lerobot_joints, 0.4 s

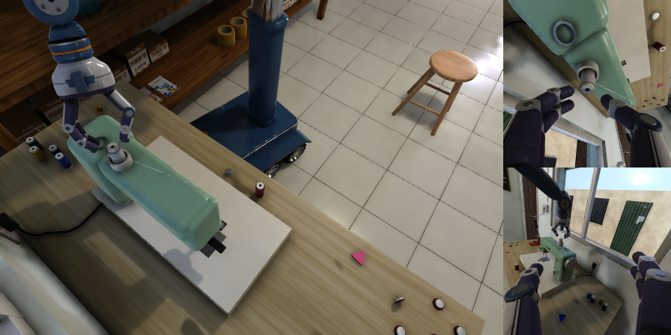R joints 153 15 128 109 -63 -89, 556 -71 461, 56 82 -10, 81 -52 27, 126, tips 0 -75 146, 12 74 147, -12 74 147. L joints 130 14 65 -38 -55 -12, 687 436 350, 15 41 -90, -94 35 0, 38, tips 0 29 145, 12 -27 147, -12 -27 147. Torso joints 798. Camera 709 879 813, -36 -41 -84, -78 62 3
{"right_j1.pos": 152.7, "right_j2.pos": 14.9, "right_j3.pos": 128.0, "right_j4.pos": 109.5, "right_j5.pos": -63.3, "right_j6.pos": -89.2, "right_grip.pos": 100, "right_thumb_x.pos": 0.0, "right_thumb_y.pos": -74.9, "right_thumb_z.pos": 145.6, "right_index_x.pos": 11.5, "right_index_y.pos": 73.6, "right_index_z.pos": 146.7, "right_middle_x.pos": -11.5, "right_middle_y.pos": 73.6, "right_middle_z.pos": 146.7, "left_j1.pos": 130.4, "left_j2.pos": 13.7, "left_j3.pos": 64.9, "left_j4.pos": -37.9, "left_j5.pos": -55.1, "left_j6.pos": -12.2, "left_grip.pos": 30, "left_thumb_x.pos": 0.0, "left_thumb_y.pos": 28.6, "left_thumb_z.pos": 145.2, "left_index_x.pos": 11.5, "left_index_y.pos": -26.9, "left_index_z.pos": 146.6, "left_middle_x.pos": -11.5, "left_middle_y.pos": -26.9, "left_middle_z.pos": 146.6, "t1.pos": 798.4}

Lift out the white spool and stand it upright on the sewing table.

{"right_j1.pos": 152.6, "right_j2.pos": 14.8, "right_j3.pos": 128.0, "right_j4.pos": 109.5, "right_j5.pos": -63.4, "right_j6.pos": -89.1, "right_grip.pos": 100, "right_thumb_x.pos": 0.0, "right_thumb_y.pos": -74.9, "right_thumb_z.pos": 145.6, "right_index_x.pos": 11.5, "right_index_y.pos": 73.6, "right_index_z.pos": 146.8, "right_middle_x.pos": -11.5, "right_middle_y.pos": 73.6, "right_middle_z.pos": 146.8, "left_j1.pos": 128.9, "left_j2.pos": 13.9, "left_j3.pos": 65.8, "left_j4.pos": -38.8, "left_j5.pos": -53.1, "left_j6.pos": -10.8, "left_grip.pos": 31, "left_thumb_x.pos": 0.0, "left_thumb_y.pos": 28.8, "left_thumb_z.pos": 145.2, "left_index_x.pos": 11.5, "left_index_y.pos": -27.2, "left_index_z.pos": 146.7, "left_middle_x.pos": -11.5, "left_middle_y.pos": -27.2, "left_middle_z.pos": 146.7, "t1.pos": 798.4}
